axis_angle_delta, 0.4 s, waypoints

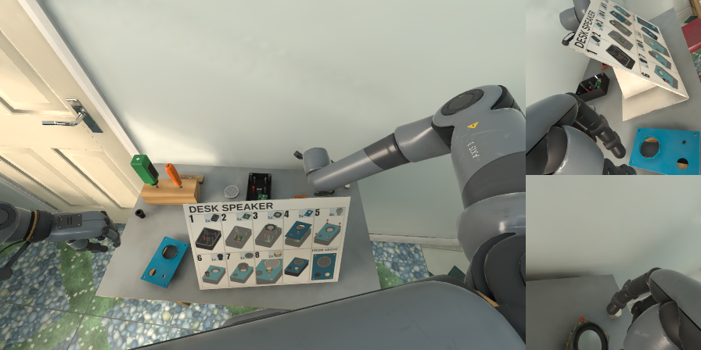R 523 -352 62, -12 -7 -99, 35 -94 2, 41, tips 17 7 123, 27 85 125, 6 44 75, -13 40 66. L 388 330 194, 0 -1 -100, -25 97 -1, 0, tips 24 -32 124, 25 -60 125, 6 -35 77, -12 -33 67. Base. Head -11 54. Camera 122 -14 759, 57 -12 -81, -20 -98 0

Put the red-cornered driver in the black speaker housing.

right position: 0.0 -0.4 -3.0; rotation: 0.34 -0.87 -0.35 0.1; gripper: 4.1; thumb: 0.1 0.0 0.0; index: 0.0 0.0 0.0; middle: 0.0 0.0 0.1; ring: 0.0 0.0 0.1
left position: 0.0 0.0 0.0; gripper: 0.0; thumb: 0.0 0.0 0.0; index: 0.0 0.0 0.0; middle: 0.0 0.0 0.0; ring: 0.0 0.0 0.0
base: 0.0 0.0 0.0
head: 0.1 -0.1
